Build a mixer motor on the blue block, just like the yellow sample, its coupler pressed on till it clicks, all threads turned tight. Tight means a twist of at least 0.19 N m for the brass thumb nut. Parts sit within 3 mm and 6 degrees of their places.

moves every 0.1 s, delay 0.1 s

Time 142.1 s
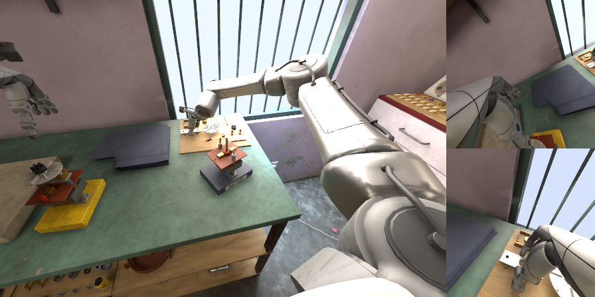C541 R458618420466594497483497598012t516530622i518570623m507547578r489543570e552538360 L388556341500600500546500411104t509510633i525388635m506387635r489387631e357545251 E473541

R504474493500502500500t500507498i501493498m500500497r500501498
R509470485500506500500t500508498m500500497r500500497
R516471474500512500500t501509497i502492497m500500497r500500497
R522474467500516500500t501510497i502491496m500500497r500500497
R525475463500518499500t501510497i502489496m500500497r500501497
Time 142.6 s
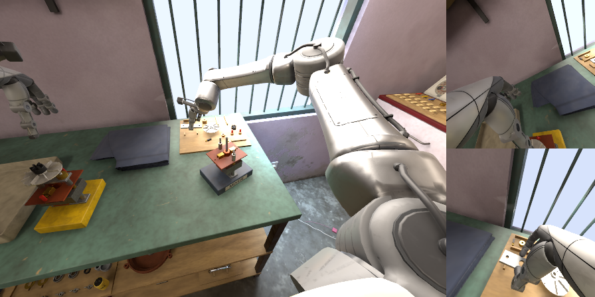C541 R462606414465594500492497600011t516531622i518570624m507547574r489544566e557528357 L388556341500600500546500411104t509510633i525388635m506387635r489387631e357545250 E473541

R525475461499519499500t501511497m500501497
R525475461499520499500t501512496i501488495r500501499e507474490
R525475461499520499500t501513496i501487494e504475490
R525475461499519498500t501514496
R526475461498519498500t502515495i503486493
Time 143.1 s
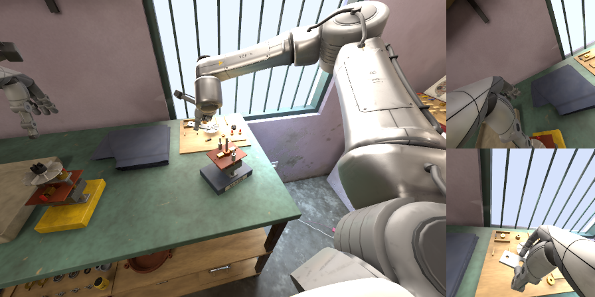C541 R477592393466593514530497595012t516531623i518569624m507548570r489545563e566511350 L388556341500600500546500411104t509510633i525388635m506387635r489387631e357545251 E473541

R525475461498520499500t502515495i503485493
R525476461499520499500t502516495i503484493r500500499
R525475462499520499500t502517494i503484492m500500499
R524475462499519499500t502518494i503483492r500501499e497481490
R524475461499519498500t502518493i503482491r500501499
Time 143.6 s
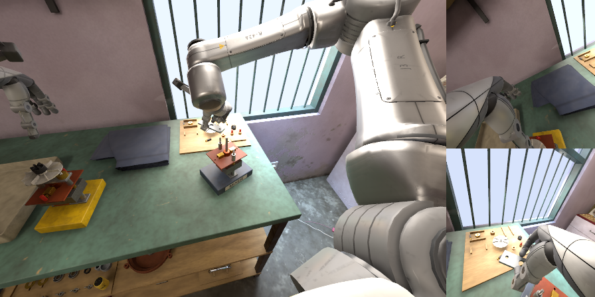C541 R490579374472593523562498579012t516531623i519569624m507548570r489545562e568501345 L388556341500600500546500411104t509510633i525388635m506387635r489387631e357545251 E473541

R523479464499518498500t502519493m500501499
R520484469499516499500t502518493r500500499
R515494477498512499500t502518494
R509506486498507499500t502518494m500500499
R504514493499504499500t502518493
